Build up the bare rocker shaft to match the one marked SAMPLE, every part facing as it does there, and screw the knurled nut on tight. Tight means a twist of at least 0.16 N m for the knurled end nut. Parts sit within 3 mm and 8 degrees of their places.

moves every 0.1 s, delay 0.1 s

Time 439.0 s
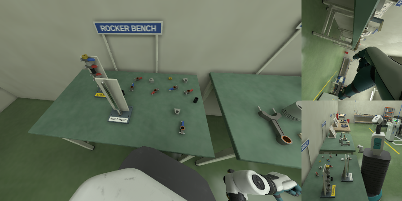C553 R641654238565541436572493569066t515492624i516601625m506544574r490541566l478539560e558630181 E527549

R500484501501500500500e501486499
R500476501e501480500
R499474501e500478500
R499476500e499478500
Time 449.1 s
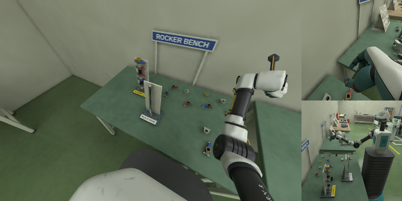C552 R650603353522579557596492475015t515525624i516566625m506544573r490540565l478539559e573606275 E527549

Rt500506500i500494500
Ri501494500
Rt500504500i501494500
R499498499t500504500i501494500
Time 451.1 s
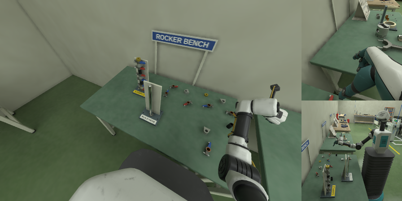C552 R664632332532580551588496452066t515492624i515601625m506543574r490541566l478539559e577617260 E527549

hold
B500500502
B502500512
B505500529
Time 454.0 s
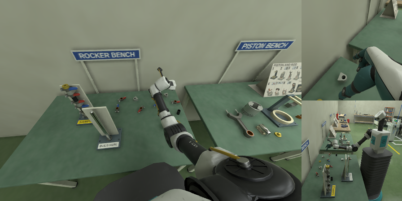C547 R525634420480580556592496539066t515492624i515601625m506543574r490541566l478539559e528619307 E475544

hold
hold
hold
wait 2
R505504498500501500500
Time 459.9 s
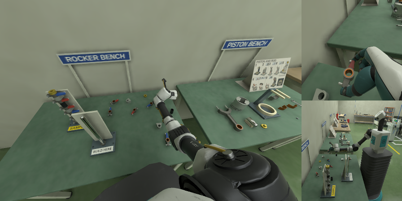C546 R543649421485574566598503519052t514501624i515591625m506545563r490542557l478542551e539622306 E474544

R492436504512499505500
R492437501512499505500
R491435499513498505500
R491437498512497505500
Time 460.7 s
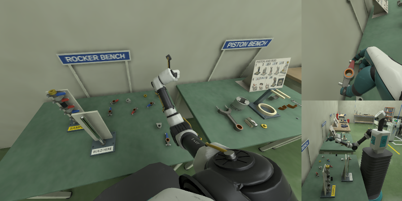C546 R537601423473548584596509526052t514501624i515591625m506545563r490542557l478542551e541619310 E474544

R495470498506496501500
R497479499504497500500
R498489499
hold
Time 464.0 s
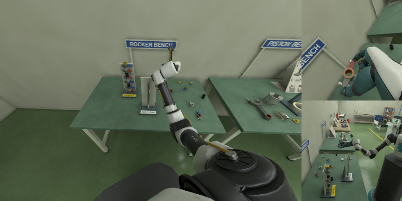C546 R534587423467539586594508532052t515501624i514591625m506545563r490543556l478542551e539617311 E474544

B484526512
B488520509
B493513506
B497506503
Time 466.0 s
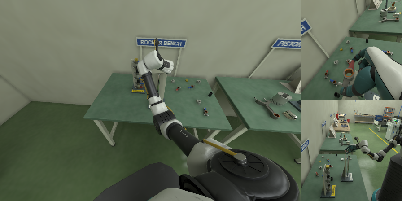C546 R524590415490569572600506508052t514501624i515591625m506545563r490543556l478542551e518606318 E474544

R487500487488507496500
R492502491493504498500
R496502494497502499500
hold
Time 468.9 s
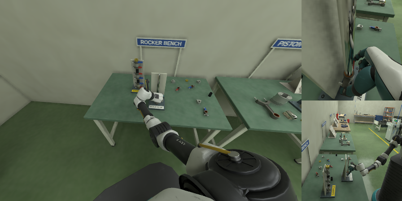C546 R518659409503582557600500496052t515501624i515591625m506545563r490543556l478542551e515616307 E474544

R499518498
R499509498
R500503498
hold
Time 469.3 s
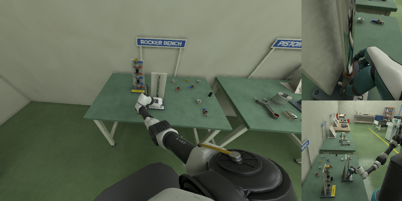C546 R518669409503582557600500496052t515501625i515591625m506545563r490543556l478542551e515615308 E474544

hold
Rt500510501i501490501
Rt499500500i499500500
Rt500498500i500502500
Rt500496500i500504500
Rt499491499i500510499m500499503r500499502l500499501
Rm500500506r500497503l500500503
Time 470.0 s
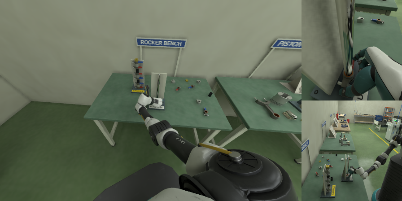C546 R518670409502582557600500496060t516495624i515597625m506544563r490543556l478541551e515615308 E474544

Rt499496500i500505500m500500506r500498506l500499503
Rm500500506r500499504l501498506
Rm500500505
Rm500500504r500500502l500500503
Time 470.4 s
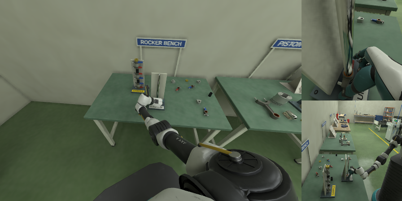C546 R518670409502582557600500496067t515491624i515602625m506544571r490540561l478540556e515615308 E474544

R499495496t500501500r500500502l500500502
R499491491r500500502
R499486482m500500501r500500502
R499481474500501500500r500500502
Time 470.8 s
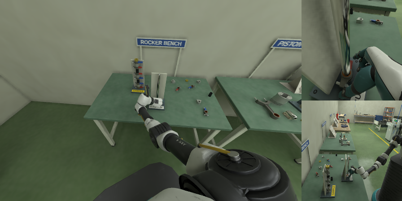C546 R518668407502582557600500496066t515492624i515602625m506544574r490540564l478539559e515617306 E474544

R512483473499502500500t500513500i500487500r500500502
R533491479497503499500
R553498486495504499500t500512500i500489500
R560501490494504499500t500512500i500489500
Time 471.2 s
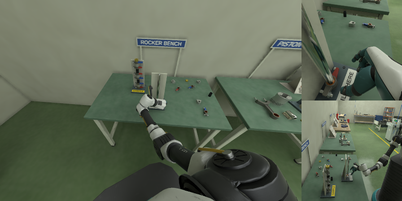C546 R530663397505584553600499492047t515505624i515589625m506544574r490540566l478539559e525627297 E474544

R561500494494503499500t500504500i500495500
R560500497494502499500t501509500i501490500m500500498r500500498l501500499
R560499502494501499500t500501500i500499500m500499500r499500500l501500500
R561498506494502500500t500508500i500492500m500500499r500500499l500500499
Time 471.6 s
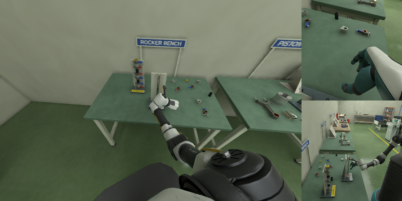C546 R555665396507589546599497489033t515513624i515579626m506544573r490540565l479539559e542628298 E474544

R561498509495502500500t500501500i499500500m500500501r500500501l500500501
R561498511495503501500t500505499i500493499m500500499l500500501
R560499510495503502500t500498500i500502500m500500501
R560498509496503502500
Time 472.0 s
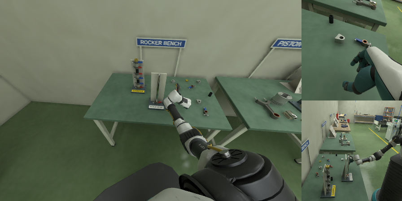C546 R581665401507592538599498486027t515517624i515575625m506544573r490540566l479539560e556621305 E474544

R553498505497503502500i500504500
R545496501498502502500
R534495499498501502500
R524496498
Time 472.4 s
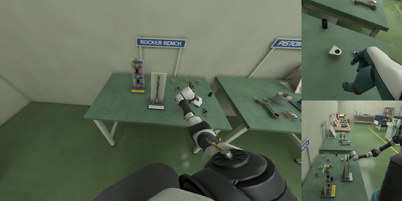C546 R599665403505594535599500483032t515514624i515579625m506544574r490540566l479539560e563616309 E474544

R513496498
hold
hold
hold
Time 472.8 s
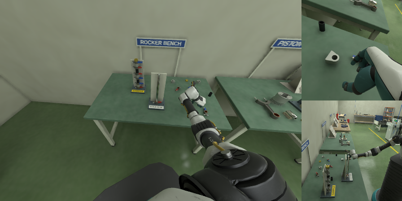C546 R603665403505594534599501483032t515514624i515579625m506544574r490540566l479539560e566614309 E474544

B502496500
B507485499
B514472497
B518464496
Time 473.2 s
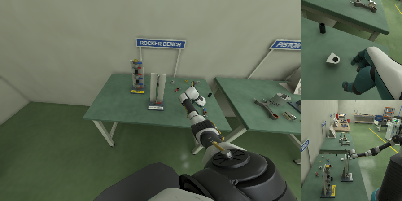C546 R605663404505594535599501483032t515514624i515579625m506544574r490540566l479539560e568614312 E474544

B517466497
B511477498
hold
hold
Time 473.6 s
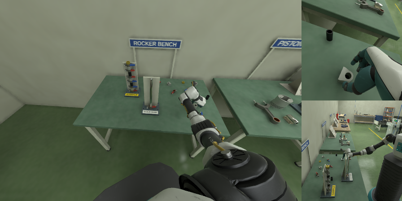C547 R602666401504594533599501483032t515514624i515579625m506544574r490540566l479539560e563614306 E474544

hold
hold
hold
hold
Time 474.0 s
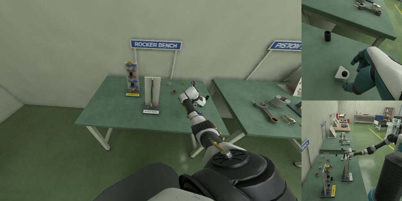C546 R604664403505594534599501483032t515514624i515579625m506544574r490540566l479539560e566614310 E474544

hold
hold
hold
hold
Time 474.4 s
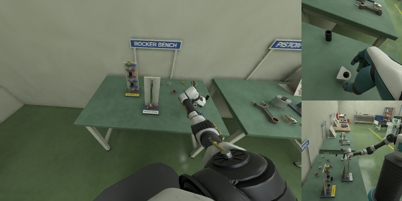C546 R603665402505594534599501483032t515514624i515579625m506544574r490540566l479539560e566614309 E474544

R500505499
R501512500t500502500i500499500
R501518500t500508499i500494500m500500499r500500499l500500499
R501518500500500499500t500502500i500499500m501500500r500500501l501500500
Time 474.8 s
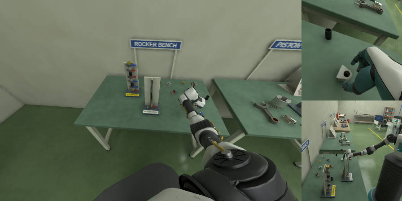C546 R604669403505594534599501483029t515517624i515578625m506544574r490540566l479539559e564614311 E474544

R500515500t501509499i501492499m500500499r500500499l500500499
R500510500t500498500i500501500m500500501r500500501l500500501
R499505499
hold
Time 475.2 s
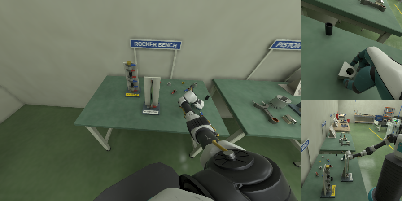C546 R604675403506594534599500483023t515520624i515574625m506544574r490540566l479539559e560613313 E474544

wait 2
R500498498
Rt500505500i500496500
hold
Ri500496500
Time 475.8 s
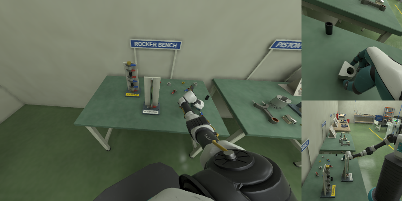C546 R604675404506594534599500483025t515519624i515575625m506544575r490540566l478539560e560612314 E474544

Rt500503500i500496500
Rt500503500i500496500
Rt500503500i500496500
Rt500503500i500496500
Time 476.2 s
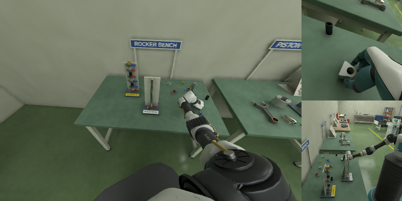C546 R604675404506594534599500483018t515524624i515570625m506544575r490540566l478539560e560612314 E474544

Rt500500501i500496500
Rt500503499i500496499m500500499r500500499l500500499
Rt501510498i501490498m500500497r500500497l501500497
Ri501492498
Rt501511498i501491498m500500497r500500497l501501497
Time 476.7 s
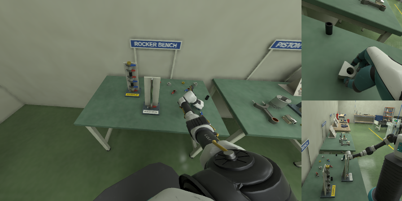C546 R604675404506594534599500483016t515525624i515567625m506544573r490540565l479539558e560612314 E474544

Ri501491498m500500497r500500497l501500497
Rt501511498i501490498m500500497r500500497
Rm500500497r500500497l500500498
Rt501512497i502489497m500500497r500500497l500500498
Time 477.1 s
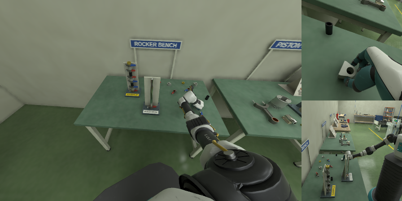C546 R604675404506594534599500483015t515525624i515568625m506544569r490540561l479539555e560612314 E474544

Rm500500497l500500498
R500497498i502488497m500500497r500501497l500501498
Rt501513497i501488497m500500497
Ri501487497l500501499
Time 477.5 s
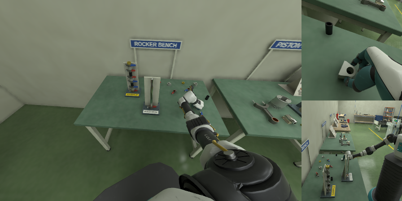C546 R604675404506594534599500483015t515525624i516568625m506544566r490540558l479540553e560612313 E474544

Rm500501498r499501499l500501499
Rt501514496
Ri502486496r499501499l500501499
R500493498t501515496i502485496r500502499
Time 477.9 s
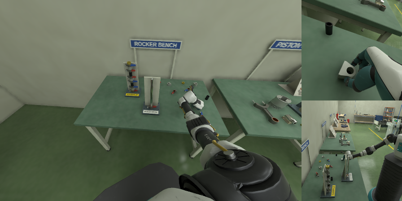C546 R604675403506594534599500483015t515526624i515568625m506545563r490542557l478541551e560612313 E474544

R499486498
R495476500500499500500t501516496
R487468503501498500500i502484495
R476463507502496501500
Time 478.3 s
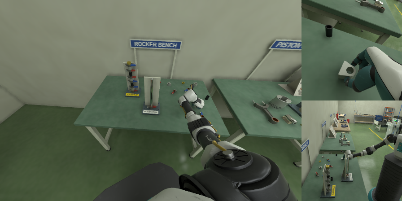C546 R603669404505594534599500484015t515526624i515567625m506545563r490543556l478542551e563614311 E474544

R464460510503494502500t502518495i503482494
R456459510503493502500t502521494i504480494
R453459508503493502500
R453457506504493503500
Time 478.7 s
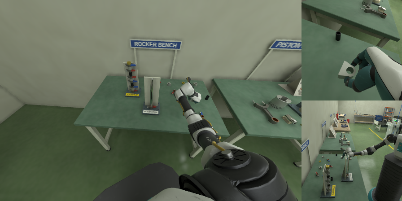C546 R590655408501593537600502491015t515526624i515567625m506545563r490543556l478542551e562615310 E474544

R454455504503493503500
R456455502502493503500
R457455502502494504500
R461458502501495504500
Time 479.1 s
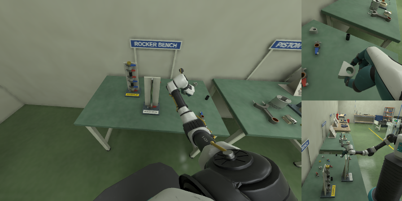C546 R571638410494591541600506501015t514526624i517567625m506545563r490543556l478542551e555615312 E474544

R469463502500497504500
R478471502499498503500
R485480502499498502500
R491487501499499501500
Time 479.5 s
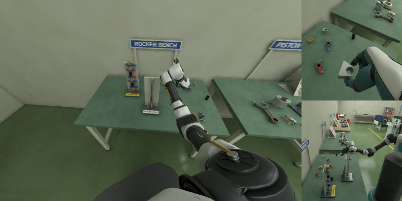C546 R557622411487591540599512506015t514526624i517567625m506545563r490543556l478542551e546611318 E474544

Rt504521494
hold
hold
hold
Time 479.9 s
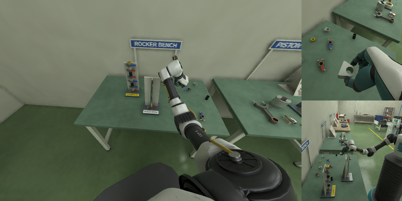C546 R555620411486591540599513507015t515526624i517567625m506545563r490543556l478542551e545610318 E474544

hold
hold
R500498499
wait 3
B500504497
B501514487
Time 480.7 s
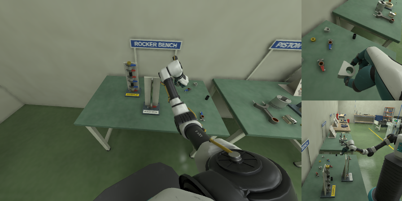C546 R555621411486591540599513507015t516526624i517567625m506545563r490543556l478542551e545610318 E474544

B502529474
B503543462
B504554454
R496496497 B505558450
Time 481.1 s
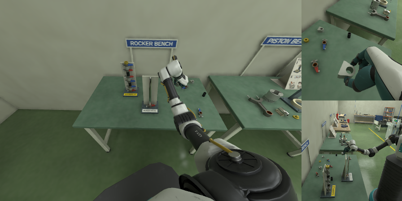C547 R554621410486591539599513507015t516526624i517567625m506545563r490543556l478542551e542610317 E474544

B505557450
B505551455
B504540464
B502525477
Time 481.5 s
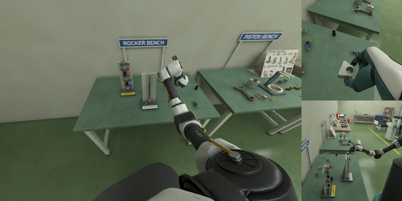C546 R556620412486591540599512507015t516526624i517567625m506545563r490543556l478542551e546610319 E474544

B501511490
hold
hold
hold
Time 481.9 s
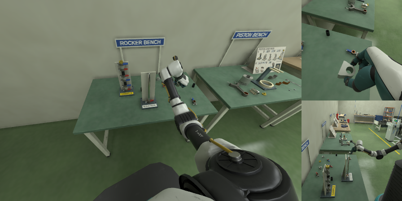C546 R556621412486591540599512507015t516526624i517567625m506545563r490543556l478542551e547610319 E474544

R497496497500500500500
hold
hold
hold
